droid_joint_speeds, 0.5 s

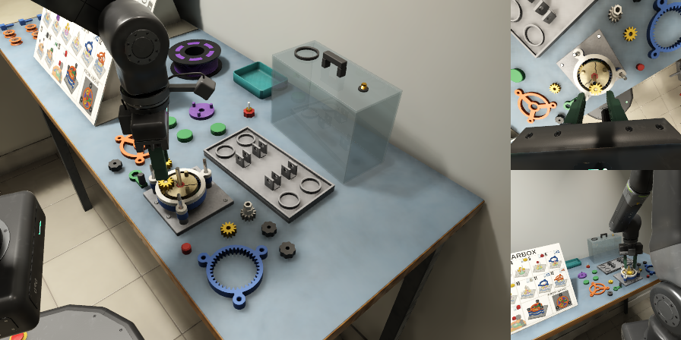R joints -11 22 111 0 47 21, 412 4 100, 0 0 -100, -16 -99 0, 35. Torso joints 458. Base. Camera 407 -542 567, 22 70 -68, 95 -31 -1

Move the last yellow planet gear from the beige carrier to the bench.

[0.00, 0.16, 0.06, 0.00, -0.23, -0.03, 0.68, 0.000, 0.000, 0.000, 0.000]
